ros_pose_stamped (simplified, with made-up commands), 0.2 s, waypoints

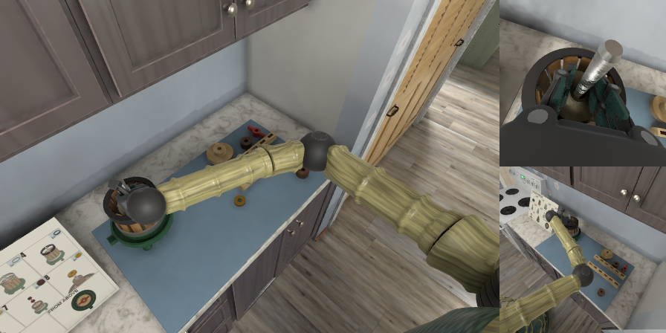R 918 85 197, 75 -4 -66, -4 -100 2, 33. Base. Camera 336 187 923, 42 -46 -78, -74 -68 0
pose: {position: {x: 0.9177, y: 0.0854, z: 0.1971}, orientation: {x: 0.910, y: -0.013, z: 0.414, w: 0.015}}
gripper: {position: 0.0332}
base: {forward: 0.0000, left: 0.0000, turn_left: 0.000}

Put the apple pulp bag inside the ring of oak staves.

pose: {position: {x: 0.9171, y: 0.0853, z: 0.1968}, orientation: {x: 0.910, y: -0.009, z: 0.414, w: 0.013}}
gripper: {position: 0.0454}
